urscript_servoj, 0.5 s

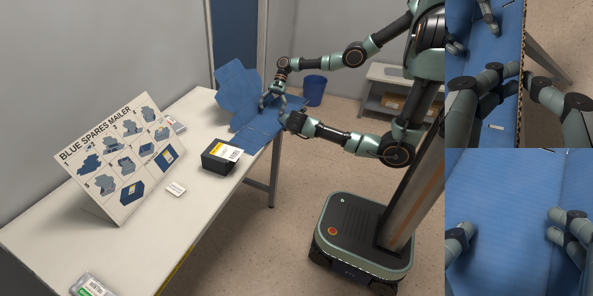R joints 38 -6 40 43 -79 -20, 595 -3 28, -1 73 -68, 97 18 18, 77, tips 0 -56 145, 12 37 147, -12 38 147. L joints -7 8 102 56 -70 -24, 469 109 49, 37 -71 -60, -81 6 -58, 0, tips 0 9 145, 12 -5 146, -12 -5 146. Torso joints 761. Base. Camera 176 1077 750, 43 -64 -64, -86 -51 -6
servoj([0.6705, -0.1105, 0.7066, 0.7455, -1.3841, -0.3406]) # right
rq_move(100) # right
set_thumb([0.000, -0.056, 0.145]) # right
set_index([0.012, 0.037, 0.147]) # right
set_middle([-0.012, 0.038, 0.147]) # right
servoj([-0.1193, 0.1317, 1.7810, 0.9712, -1.2249, -0.4168]) # left
rq_move(255) # left
set_thumb([0.000, 0.009, 0.145]) # left
set_index([0.012, -0.005, 0.146]) # left
set_middle([-0.012, -0.005, 0.146]) # left
set_torso([0.761])
set_base([0.000, 0.000, 0.0000])

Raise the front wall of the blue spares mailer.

servoj([0.5632, -0.1237, 0.9247, 0.6647, -1.4609, -0.2126]) # right
rq_move(132) # right
set_thumb([0.000, -0.040, 0.146]) # right
servoj([-0.1886, 0.1055, 1.8446, 0.9317, -1.1810, -0.3848]) # left
rq_move(254) # left
set_thumb([0.000, -0.014, 0.132]) # left
set_index([0.012, 0.011, 0.137]) # left
set_middle([-0.012, 0.014, 0.136]) # left
